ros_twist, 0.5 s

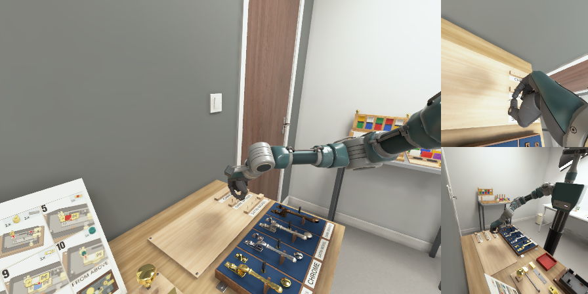R 553 -287 81, -2 -5 -100, 86 -52 1, 0, tips 18 36 106, 19 52 108, 6 43 68, -10 41 61, -21 40 55. Base. Camera 302 313 484, 45 -84 -30, -88 -48 1

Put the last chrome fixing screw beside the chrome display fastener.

twist: {linear: {x: -0.128, y: 0.177, z: -0.001}, angular: {x: -0.01, y: 0.00, z: -0.47}}
gripper: {position: 0.000}
thumb: {thumb_x: 0.000, thumb_y: 0.000, thumb_z: 0.000}
index: {index_x: 0.000, index_y: 0.000, index_z: 0.000}
middle: {middle_x: 0.000, middle_y: 0.000, middle_z: 0.000}
ring: {ring_x: 0.000, ring_y: 0.000, ring_z: 0.000}
little: {little_x: 0.000, little_y: 0.000, little_z: 0.000}
cmd_vel: {linear: {x: 0.000, y: 0.000}, angular: {z: 0.000}}
